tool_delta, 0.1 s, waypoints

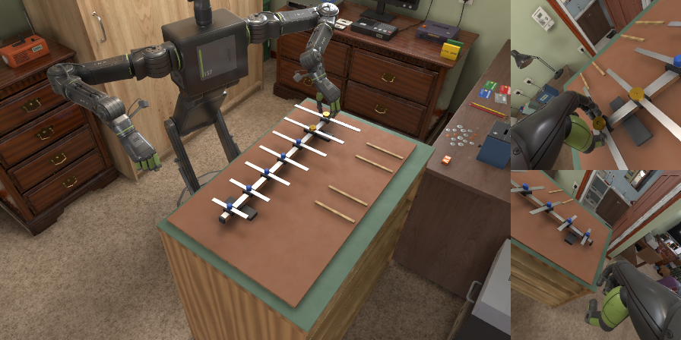R -369 912 954, 0 100 0, 76 0 -66, 15, tips 18 26 107, 17 68 107, 6 43 74, -10 40 66, -21 39 60. L 259 978 1326, 1 100 0, -73 0 68, 33, tips 15 -23 125, 24 -70 125, 6 -71 126, -10 -40 66, -21 -39 60. Base. Camera 1926, -2 70 72, 100 3 0

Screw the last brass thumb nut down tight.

R500500501500500499501t500500501i500500500m500500500r500500499l501500500 L499499500499499472499t500500500i500500500r500500500l500500500 B500500500
